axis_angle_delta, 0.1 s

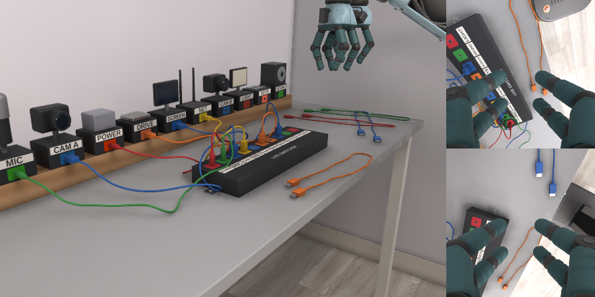R 480 -30 240, 0 0 -100, -91 -42 0, 30, tips 19 -23 131, 19 23 131, -19 23 131, -19 -23 131. L 437 152 242, -8 11 -99, -94 32 11, 30, tips 18 23 131, 19 -23 131, -19 -23 131, -19 23 131. Base. Camera -30 1069 369, 63 -71 -32, -75 -66 0

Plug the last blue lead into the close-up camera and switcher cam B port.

right position: 0.0 0.0 0.0; rotation: -0.97 -0.23 -0.04 0.1; thumb: 0.0 0.0 0.0; index: 0.0 0.0 0.0; middle: 0.0 0.0 0.0
left position: 0.0 0.0 0.0; rotation: -1.00 0.04 0.05 0.1; gripper: 3.1; thumb: 0.0 0.0 0.0; index: 0.0 0.0 0.0; middle: 0.0 0.0 0.0; ring: 0.0 0.0 0.0
base: 0.5 -3.1 1.7
